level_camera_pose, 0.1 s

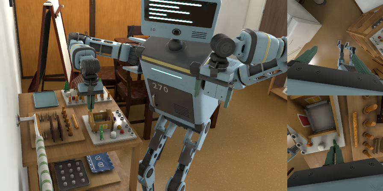R -204 666 1214, 0 100 0, -92 1 -39, 6. L 293 451 948, 0 100 0, -80 0 59, 110. Base. Camera 740, 4 43 90, 100 -8 0
R449667554500600500408501461006 L573613487500600500420500559110 B500500500

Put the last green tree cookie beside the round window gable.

R449667554500600500408500461017
